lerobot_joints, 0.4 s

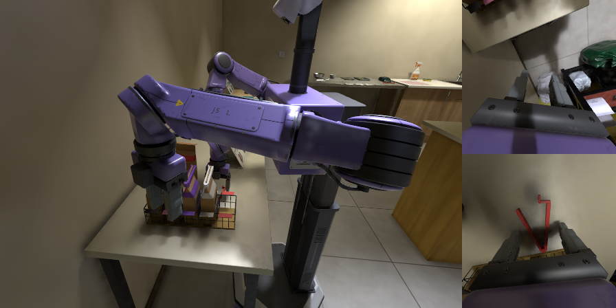R joints 124 -5 39 118 -67 -31 28, 339 -2 852, 2 8 -100, -98 20 0, 78. L joints 170 69 22 104 -29 -115 111, 440 421 1137, 1 0 -100, -78 62 0, 44. Torso joints 786. Base. Camera 330 764 1440, -5 -88 -47, -100 5 2
{"right_j1.pos": 123.5, "right_j2.pos": -4.8, "right_j3.pos": 39.0, "right_j4.pos": 117.7, "right_j5.pos": -66.5, "right_j6.pos": -30.7, "right_j7.pos": 27.7, "right_grip.pos": 83, "left_j1.pos": 169.6, "left_j2.pos": 69.1, "left_j3.pos": 21.6, "left_j4.pos": 104.2, "left_j5.pos": -29.4, "left_j6.pos": -115.5, "left_j7.pos": 110.8, "left_grip.pos": 47, "t1.pos": 786.4, "forward.pos": 0.0, "left.pos": 0.0, "turn_left.pos": 0.0}

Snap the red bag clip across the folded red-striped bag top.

{"right_j1.pos": 130.4, "right_j2.pos": 3.3, "right_j3.pos": 41.0, "right_j4.pos": 125.2, "right_j5.pos": -58.3, "right_j6.pos": -40.1, "right_j7.pos": 23.8, "right_grip.pos": 83, "left_j1.pos": 169.5, "left_j2.pos": 69.2, "left_j3.pos": 21.6, "left_j4.pos": 104.1, "left_j5.pos": -29.5, "left_j6.pos": -115.4, "left_j7.pos": 110.7, "left_grip.pos": 47, "t1.pos": 786.6, "forward.pos": 0.0, "left.pos": 0.0, "turn_left.pos": 0.0}
